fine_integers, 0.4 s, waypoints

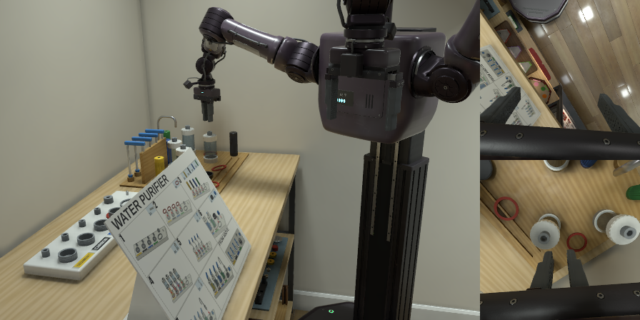R 59 -721 958, 0 0 -100, 4 -100 0, 19. L 461 221 1178, 0 0 -100, 0 100 0, 110. Base. Camera 1140 649 1363, -64 -70 -32, -73 68 -2
5935,-72079,95809,-31399,-588,-52,1912,46093,22112,117832,1,-31393,10,11000,0,0,0

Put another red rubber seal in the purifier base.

1739,-73994,88195,-31413,-1245,6,1912,46108,22085,117848,4,-31403,9,11000,-2,0,2
